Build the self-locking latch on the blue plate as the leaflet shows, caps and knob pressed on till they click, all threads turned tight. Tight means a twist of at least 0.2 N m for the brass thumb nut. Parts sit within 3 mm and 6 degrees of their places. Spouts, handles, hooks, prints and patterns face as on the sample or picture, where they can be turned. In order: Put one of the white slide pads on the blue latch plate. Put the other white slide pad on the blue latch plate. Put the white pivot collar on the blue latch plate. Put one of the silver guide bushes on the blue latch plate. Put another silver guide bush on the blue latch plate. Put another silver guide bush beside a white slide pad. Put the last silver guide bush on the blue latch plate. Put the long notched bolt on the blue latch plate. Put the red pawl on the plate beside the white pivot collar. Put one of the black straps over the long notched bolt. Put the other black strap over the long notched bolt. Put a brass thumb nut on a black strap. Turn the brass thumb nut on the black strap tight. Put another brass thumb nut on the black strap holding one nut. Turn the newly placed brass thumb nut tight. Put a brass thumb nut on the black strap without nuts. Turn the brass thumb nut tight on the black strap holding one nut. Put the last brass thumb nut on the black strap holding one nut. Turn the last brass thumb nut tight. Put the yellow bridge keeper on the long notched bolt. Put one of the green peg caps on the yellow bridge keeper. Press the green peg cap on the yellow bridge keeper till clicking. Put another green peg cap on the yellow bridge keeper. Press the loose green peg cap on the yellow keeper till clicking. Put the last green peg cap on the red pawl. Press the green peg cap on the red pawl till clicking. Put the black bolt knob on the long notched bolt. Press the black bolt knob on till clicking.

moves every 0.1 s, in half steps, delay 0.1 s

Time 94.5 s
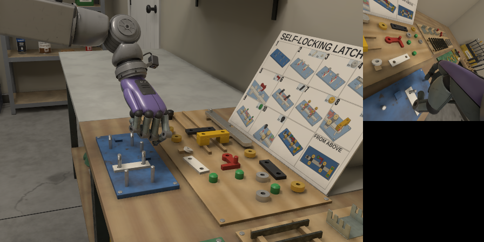C520 R482580427486599498571509430016t517523604i517572605m507536586r491531578l482532570e444522435

R523498499505460491500
R523498499507460493500
R523498499507460493500
R523500499507460493500
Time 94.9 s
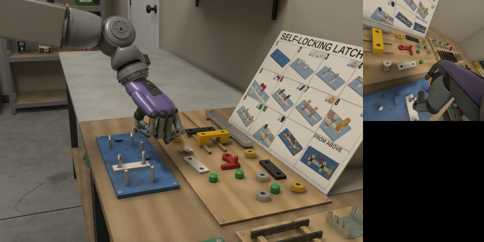C520 R487580428491600498588507453016t517523604i517572605m507536586r491531578l482532570e442522430

R523500499507460493500
R523498499508460494500
R524498498510460496500
R524498498510460496500
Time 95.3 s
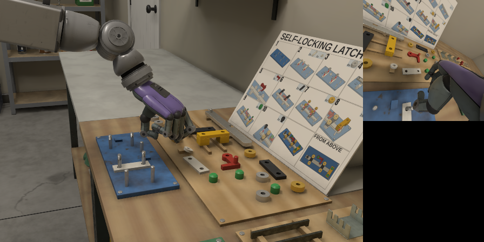C520 R492580428495600501598505479016t517523604i517572605m507536586r491531578l482532570e443523422

R524498498510460496500
R524498498508458497500
R524498498508458497500
R524498498508460497500
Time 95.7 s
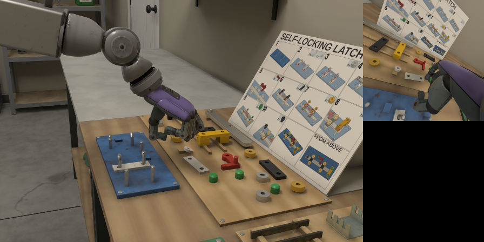C520 R497580428496600505600503506016t517523604i517572605m507536586r491531578l482532570e447524414

R523500499510460498500
R524504501508460500500
R523512499508464500500
R517520500507472498500
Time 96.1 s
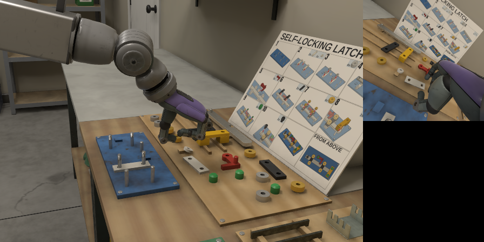C520 R502581428495599510595501532016t517523604i517572605m507536586r491531578l482532570e455525407

R510524498506482500500
R504522498503490500500
R500514500
hold
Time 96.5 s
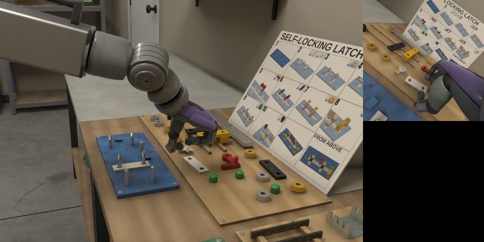C520 R505585428494599513589500546016t517523604i517572605m507536586r491531578l482532570e461530403

hold
R499498499
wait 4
R497498500
hold
hold
hold
R503506506
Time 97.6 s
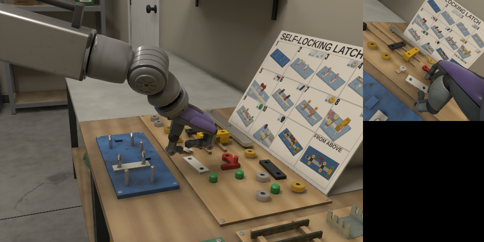C520 R505586428494599513589500546016t517523604i517572605m507536586r491531578l482532570e460530403

R510514512
R516532518
R517544519
R512542514
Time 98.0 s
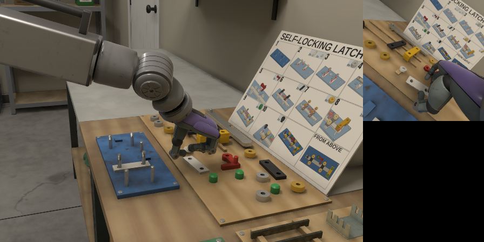C520 R508592432494599513589500546016t517523604i517572605m507536586r491531578l482532570e464535406

R504532504500500500500
R499520499
R497514497
hold
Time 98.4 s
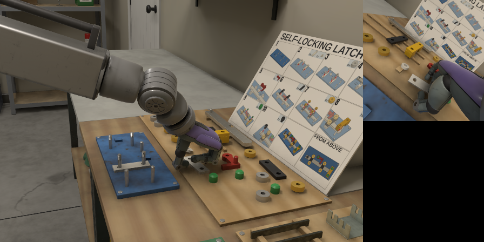C520 R508597432494599513589500546016t517523604i517572605m507536586r491531578l482532570e465539406

hold
Rt500502500i500499501
Rt500505500i500495501
R499502499t500509500i501492500
Rt500511500i501489499
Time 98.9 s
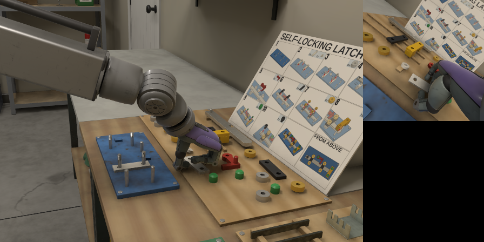C520 R508597432494599513589500546010t517527604i517569605m507536586r491531578l482532570e465540406

Rt500503500i500499500
Rt500499499i500499499m500499497r500499496l501500498
Rm500498496l501499496
Rt500500499i500497499m500498496r500499496
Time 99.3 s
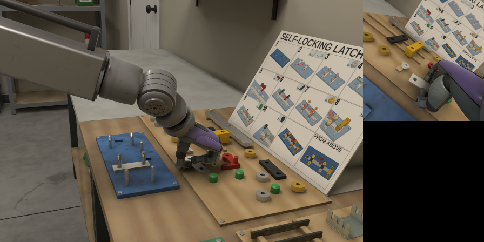C520 R508597432494599513589500546006t517529603i518566604m507535584r492531576l482532568e465540406

Rt500502500m500498496r500499496l501499496
Rm500499496r500499496l501500497
Rt500503500i500497500m500499496r500499496l501500497
Rm500499497r500499496l501500497
Rm500500497r500499496
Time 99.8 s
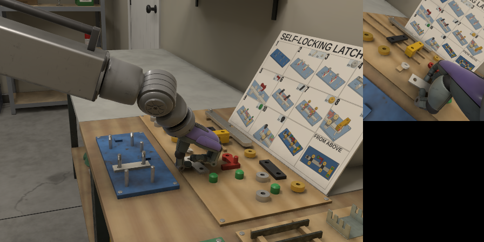C520 R508597432494599513589500546004t517530604i518565604m507533579r492530572l483531564e465540406

hold
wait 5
R499498499
R499492499
R499482499
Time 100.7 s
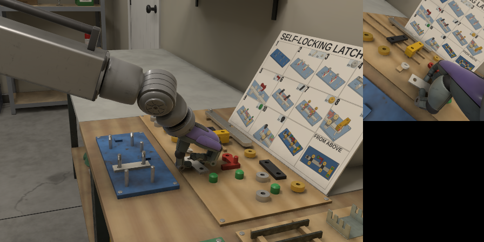C520 R508597432494599513589500546004t517530604i518565605m507533576r492529569l483531561e465540406

R497470500t501504498i501496498m500500499r500501498
R496448502500502500500i501497499
R493430502500506500500t500503499m500500501r500501499l500500501
R485428505500514500500t500503499l500500502
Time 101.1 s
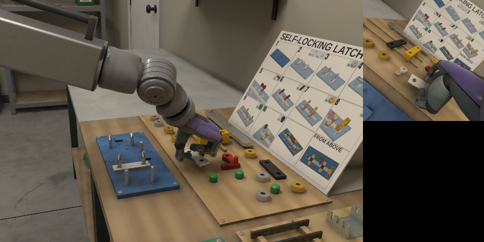C520 R508588433494599513589500545003t518530604i518565605m507533576r492530569l483531561e463532407

R476442508500524500500r499500500
R466466512500534500500
R462480517500538500500
R459492517500542500500
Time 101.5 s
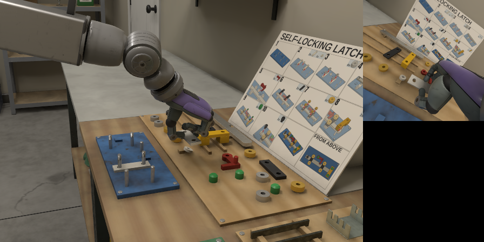C520 R503581434496599513596500529003t518530604i519564605m507533577r492530570l482531562e457526410

R458496518500542500500
R458498518500544500500i500497499
R459498517500542500500t501504498
R459498517500544500500m500500499r500500498l501500500
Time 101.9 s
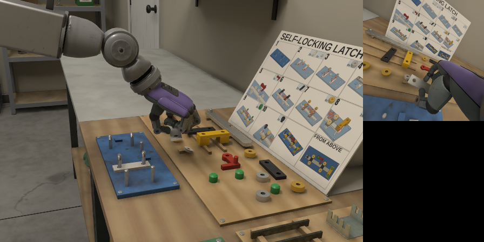C520 R495580438500599514600500497003t518530604i518564605m507533577r492530570l482531562e443525421

R459500517500544500500
R459500517500542500500t500504498
R459500517500542500500
R459498517500544500500
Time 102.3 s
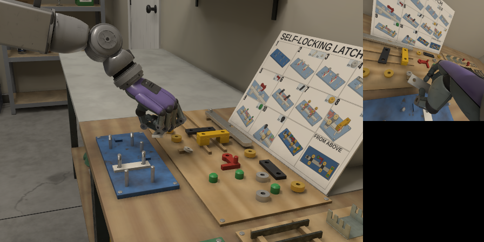C520 R487580442504599513595500469003t518530604i518565605m507533576r492530569l483530562e435525430

R458498518500544500500
R459498517500544500500
R459498517500542500500
R459500517500544500500
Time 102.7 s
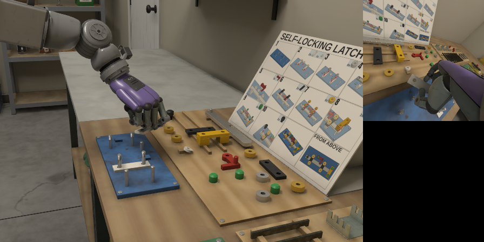C520 R480580445509599512582499443003t518530604i518565605m507533576r492530569l483530561e429525440

R459500517501542501500
R459500517500542503500
R459498517500542503500
R459500519499544501500
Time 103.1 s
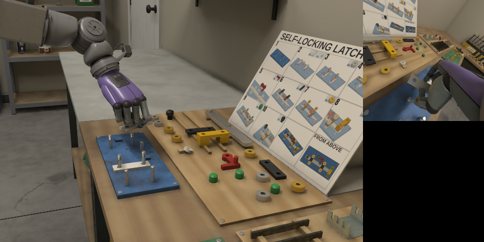C520 R472580448511599509563500422003t518530604i518565605m507533576r492530569l483530561e425525450

R461502518500542500500
R464506515500538500500
R469510512501532501500
R479516508500524503500
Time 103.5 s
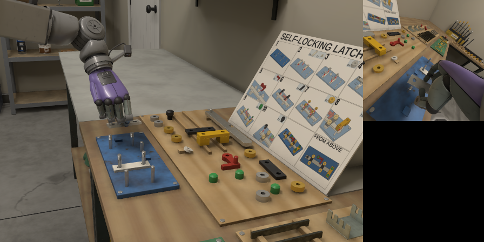C520 R466581451514599506543499410003t518530604i518565605m507533576r492530569l483530561e424525456

R487518505500514503500
Rt500503499
R497504500m500500501r500500499l501501501
Rr499500500l501501502
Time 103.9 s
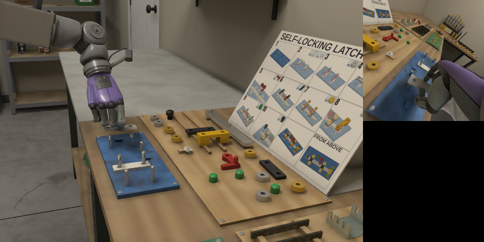C520 R463584452513599505534500406003t518530604i518565605m507533576r492530569l483530561e424528460

hold
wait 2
R501498499503500500500
R501500499508502500500
R501502499514504500500
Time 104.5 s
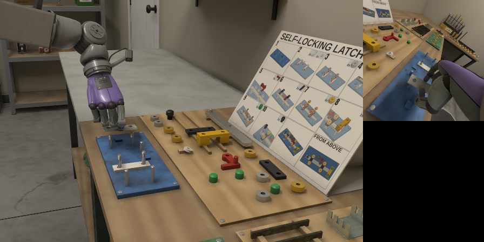C520 R463584452513599506534501406003t517530605i518564605m507533577r491530570l482531562e424528460

R501504499518504501500
R501504499517504502500
R501502499511504503500
R500502497
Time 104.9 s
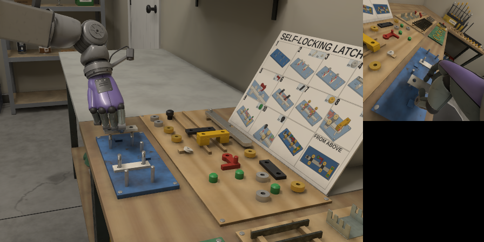C520 R464585453512598516531512406003t517530605i518564605m507533577r491530570l482531562e426527455

R499504499503500500500
R499508499
R499510499500500503500
R501510499497500509500
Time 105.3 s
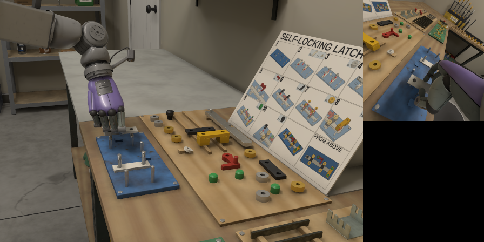C520 R464586453512598517531513406003t517530605i518564605m507533577r491530570l482531562e426527455

R501508499496500513500
R501510499495498517500
R500510500493498519500
R500510500493498519500
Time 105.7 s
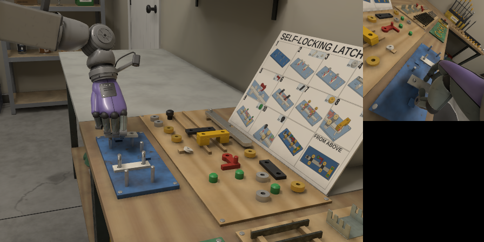C520 R464589453501599514530513406003t518530605i518564605m507533577r491530570l482531562e431529457

R501510499493498519500
R501512499495500520500
R503512500495500520500
R501512501493498519500
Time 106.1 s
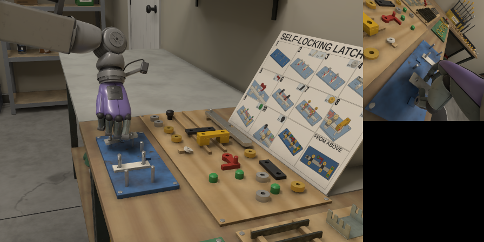C520 R464591453490599510529513405003t518530605i518564605m507533577r491530570l482531562e436530459

R500510500495498517500
R500508500496498516500
R501506499496500513500
R499504499
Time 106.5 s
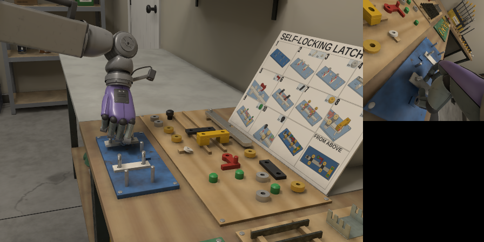C520 R464593453479597507529513405003t518530605i518565605m507533577r491530570l482531562e442533461

R499502499
hold
hold
Rt500502499i500499500r500500499l500500501
R499496499t501500500i500501500r500500501l499500500
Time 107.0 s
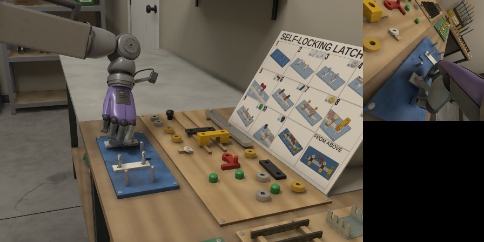C520 R464594453477597506528513405003t518530605i518565605m507533577r491530570l482531562e443533461

Rt500499500r499500500l501500500
R499494499r500500499l501500500
R499486499t500498500i500501500r500500499
R501474499500498500500t500498500m500501504r500501503l500500503
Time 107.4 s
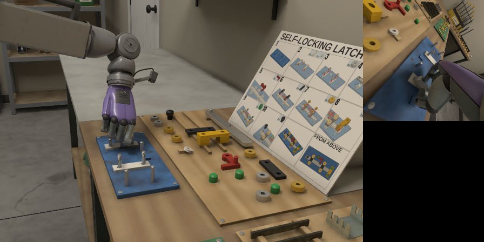C520 R463593453477597506528513405004t518530605i518566605m507533577r491530571l482531562e443533461

R508454500501496501500t499495500i499505500m500502507r500501503l500501506
R520440500501490501500t499495500i499505500m499503508r500501503
R542444496501482501500r500501503l500501505
R564460494503472503500r500501503
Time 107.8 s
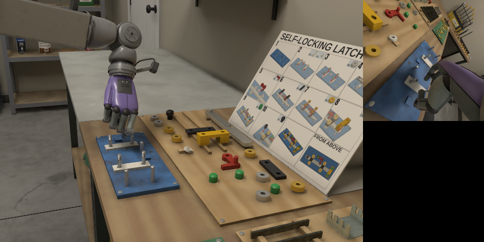C520 R465585453476597506531513406011t517526605i517570605m507535583r491531574l482531566e444526461

R582478495503464503500m500501502
R588492498504460501500r500500502l501501502
R589498496504460501500t500500499
R586502496503460503500
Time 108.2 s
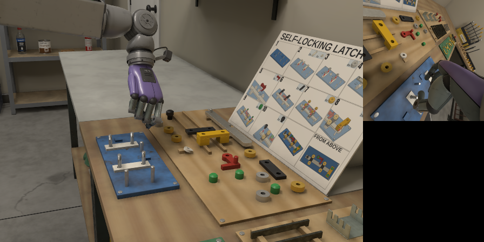C520 R482580452473596502553516417015t517524605i517571605m506536586r491532578l482532570e457522459

R579508498503464503500
R566514497504470501500
R545518499503478500500l500500501
R524518498503488500500
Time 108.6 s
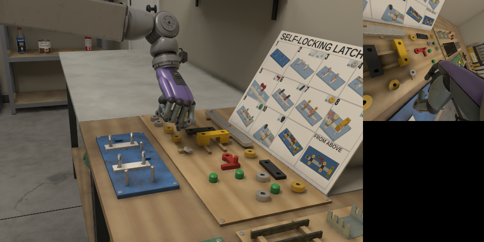C520 R495582452471596497569519430015t517524604i517571605m506536586r491532578l482532570e466523458

R510512498500494500500
hold
R499500499
hold
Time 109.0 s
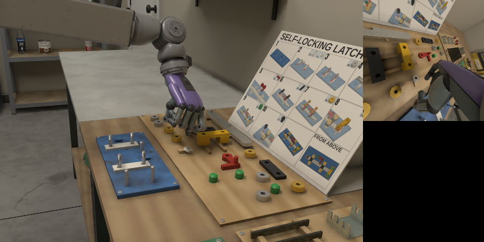C520 R499584451470595496573520435015t517524604i517571605m506536586r491531579l482532570e468525457

hold
hold
R501500499501498499500
R503502497504494498500
R507506496507488496500
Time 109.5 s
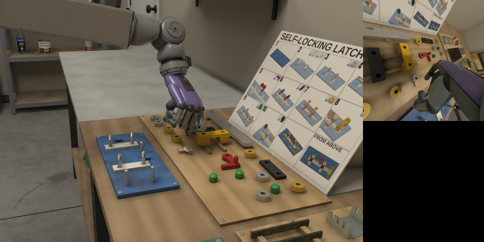C520 R499585451471596496574520436015t517524604i517571605m506536586r491531579l482532570e468525457

R508508494510484496500
R513512493513478493500
R515514490514476494500
R514516491513478495500
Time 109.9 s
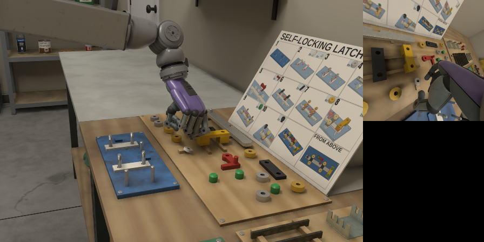C520 R502587450475597500583521448015t517524604i517571605m506536586r491531579l482532570e467527451

R511518494510482496500
R506528497507490496500
R503536497504496498500
R500532497
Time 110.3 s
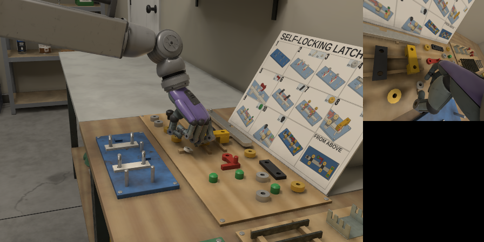C520 R503592450477597503587522456015t517524604i517571605m506536586r491531579l482532570e466530448

R500520497
R499508499
Rt500501500i500498500
R497502500t500505500i500495500
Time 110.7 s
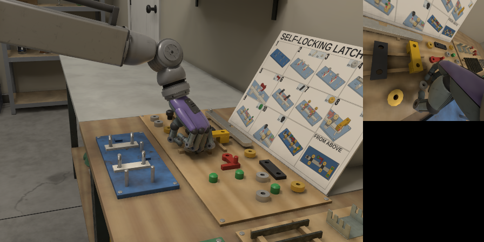C520 R504596450477597503587522456014t517524604i517571605m506536586r491531579l482532570e467534447

Rt500508501i501492500
Rt500511500i501490499
R499500499t500500499i500499500m500500499r500500498l501500500
Rt501500499i500499499m500498496r500499496l501500497
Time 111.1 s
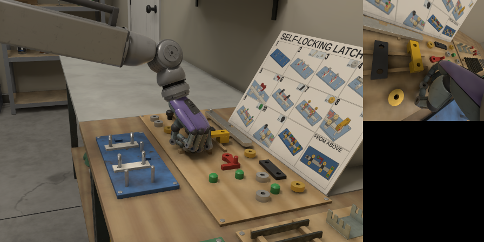C520 R503596450476597503587522456003t517532604i518563605m506536586r491532578l482532570e467534447

Rt501501499i500499499l502499496
Rm500498496r500499496
Rt500503499i500497499m500498496r500499496l501499496
Rt500503499m500498496r500499496
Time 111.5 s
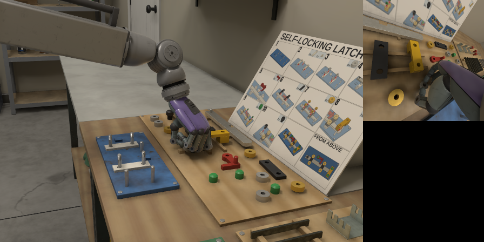C520 R503596450476597503587522456002t518532603i518563604m506534582r491530574l483531566e467534447

Rm500499496r500499496
Rt500502500r500499496l501500499
R499498499t500502500r500500497
R499494499i500498500
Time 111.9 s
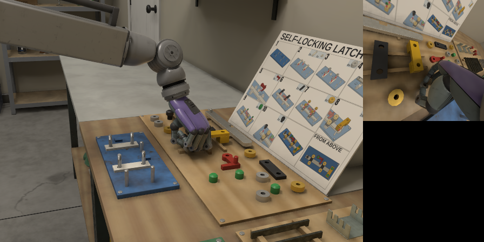C520 R503596450476597503587522456000t518533603i519561603m507533578r492529571l483531563e467534447

R499486499
R499478499
R496462499501498499500
R493444499501496499500t500502499i501496498
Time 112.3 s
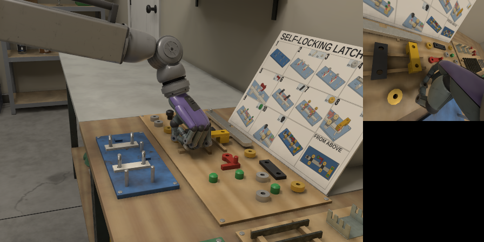C520 R503593450476597503587523456000t518534604i518562604m507533578r492530571l483531563e467532447

R480438498503490494500
R466448495504482490500
R450466494507474484500
R440482493508468483500
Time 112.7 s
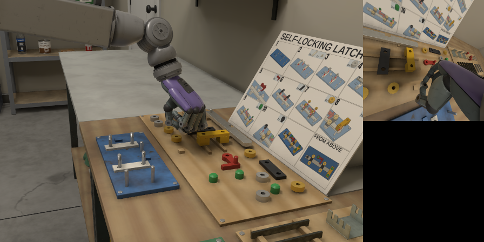C520 R499583449481598503592519465000t518534603i519562605m507533578r492530571l483531563e461524445

R436494492511466483500
R435498490511464483500r500500498
R435500490514464483500m500500499r500500497l501501500
R436504492515466484500m500500498
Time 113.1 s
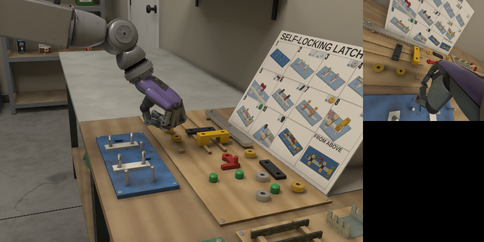C520 R488582448492599506599509488000t518534603i519562605m507533578r492530571l483531563e443523436

R445508491512472487500r500500497l501500499
R456516491510478490500
R472522495508484494500
R486528498
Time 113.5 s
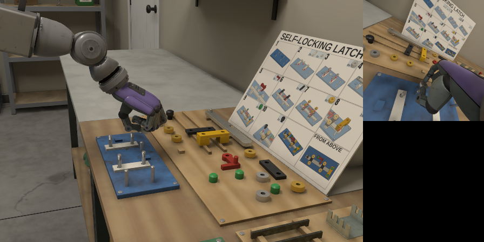C520 R477585447499599513600500508000t518534603i519562605m507533576r492530569l483531561e428528426

R496522499
R499512499500500500500
hold
hold
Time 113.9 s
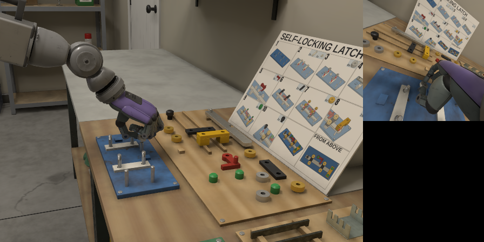C520 R477588447499599514600500509000t518534603i519562605m507533576r492530569l483531561e428531425

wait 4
R499498499503500500500
R499498499508500500500
R498498496516500498500
R498500496518500498500
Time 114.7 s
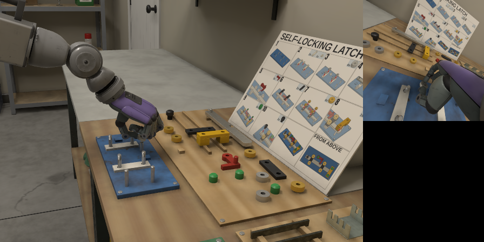C520 R477588447499598517600500509000t518534603i519562605m507533576r492530569l483531561e427531423

R498500496516500498500
R499500499511500500500
R497504497507500498500
R497510497
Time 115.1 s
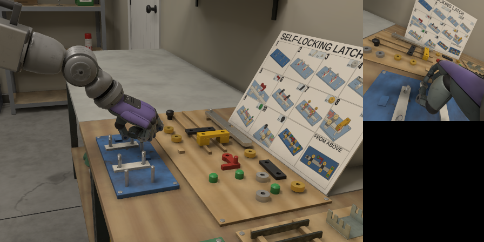C520 R477588447499597526600498509000t518534603i519562605m507533576r492530569l483531561e427532420

R499520499
R500526500
R499532499t500501501i500495498m500500499
R497526497
